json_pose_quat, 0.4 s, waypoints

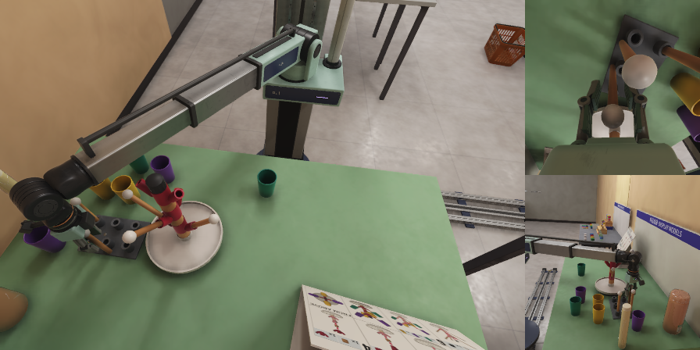R 911 -506 107, 0 0 -100, -94 -34 0, 40. Base. Camera 1118 -15 815, -57 -6 -82, -13 99 2
{"arm": {"position": [0.911, -0.506, 0.107], "rotation": [0.000, -0.818, 0.575, -0.002], "gripper": 0.040}, "base": [0.000, 0.000, 0.000]}

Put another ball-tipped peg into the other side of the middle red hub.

{"arm": {"position": [0.911, -0.506, 0.091], "rotation": [-0.003, -0.818, 0.575, 0.000], "gripper": 0.039}}
